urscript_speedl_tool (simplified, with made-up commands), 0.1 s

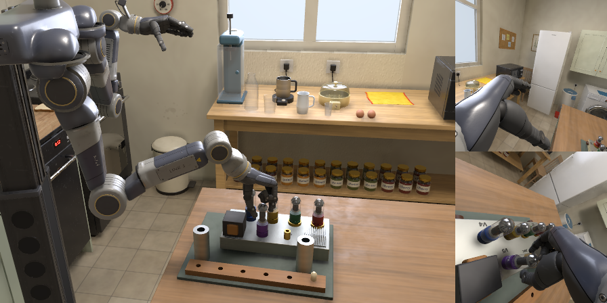R 85 663 1041, 14 97 -22, 86 0 52, 23, tips 15 20 124, 15 73 125, 6 43 73, -10 40 64, -22 39 57. L -175 286 1520, 67 55 -50, -73 38 -57, 96, tips 15 12 123, 21 -106 124, 4 -106 125, -13 -107 122, -28 -104 102. Base. Camera 797, -1 42 91, 100 2 0

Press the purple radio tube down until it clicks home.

right: speedl(in_tool([-0.006, 0.001, -0.037, 0.00, 0.00, 0.00]), a=5)
right: rq_move(194)
right: set_thumb([0.000, 0.000, 0.000])
right: set_index([0.000, 0.000, 0.000])
right: set_middle([0.000, 0.000, 0.000])
right: set_ring([0.003, -0.003, 0.012])
right: set_little([0.000, -0.001, 0.012])
left: speedl(in_tool([0.000, 0.000, 0.000, 0.00, 0.00, 0.00]), a=5)
left: rq_move(0)
left: set_thumb([0.000, 0.000, 0.000])
left: set_index([0.000, 0.000, 0.000])
left: set_middle([0.000, 0.000, 0.000])
left: set_ring([0.000, 0.000, 0.000])
left: set_little([0.000, 0.000, 0.000])
set_base([0.000, 0.000, 0.00])
